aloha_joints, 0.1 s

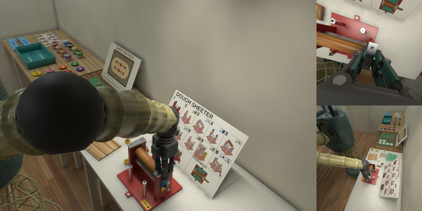R joints 139 44 22 117 -69 -51 33, 655 -322 181, 3 0 -100, 22 -97 1, 23. Torso joints 717. Base. Camera 342 -882 913, 36 73 -58, 91 -42 3
[2.427, 0.761, 0.390, 2.037, -1.201, -0.897, 0.568, 0.21, 0.717, 0.000, 0.000, 0.000]

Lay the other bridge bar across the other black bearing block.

[2.429, 0.764, 0.384, 2.043, -1.213, -0.882, 0.583, 0.35, 0.716, 0.000, 0.000, 0.000]
